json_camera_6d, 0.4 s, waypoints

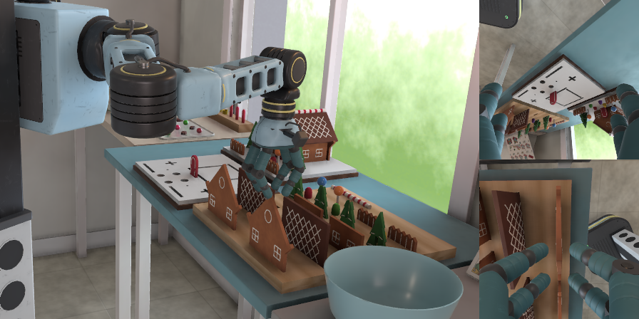R 60 51 1124, -6 96 29, -89 8 -45, 20, tips 19 -18 131, 19 18 131, -19 18 131, -19 -18 131. L -405 -212 1646, 46 88 12, 30 -28 91, 112, tips 19 66 131, 19 -66 131, -19 -66 131, -19 66 131. Base. Camera 1352, 6 -96 -29
{"right": {"position": [0.060, 0.051, 1.124], "rotation": [0.454, 0.282, -0.845, -0.889, 0.079, -0.451], "gripper": 0.020, "thumb": [0.019, -0.018, 0.131], "index": [0.019, 0.018, 0.131], "middle": [-0.019, 0.018, 0.131], "ring": [-0.019, -0.018, 0.131]}, "left": {"position": [-0.405, -0.212, 1.646], "rotation": [-0.835, 0.385, 0.394, 0.299, -0.283, 0.911], "gripper": 0.112, "thumb": [0.019, 0.066, 0.131], "index": [0.019, -0.066, 0.131], "middle": [-0.019, -0.066, 0.131], "ring": [-0.019, 0.066, 0.131]}, "base": [0.000, 0.000, 0.000]}

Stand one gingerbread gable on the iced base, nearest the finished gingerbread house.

{"right": {"position": [0.057, 0.097, 1.138], "rotation": [0.462, 0.281, -0.841, -0.885, 0.080, -0.459], "gripper": 0.020, "thumb": [0.019, -0.019, 0.131], "index": [0.019, 0.019, 0.131], "middle": [-0.019, 0.017, 0.131], "ring": [-0.019, -0.017, 0.131]}, "left": {"position": [-0.404, -0.212, 1.646], "rotation": [-0.835, 0.385, 0.394, 0.299, -0.282, 0.911], "gripper": 0.112, "thumb": [0.019, 0.066, 0.131], "index": [0.019, -0.066, 0.131], "middle": [-0.019, -0.066, 0.131], "ring": [-0.019, 0.066, 0.131]}, "base": [0.000, 0.000, 0.000]}
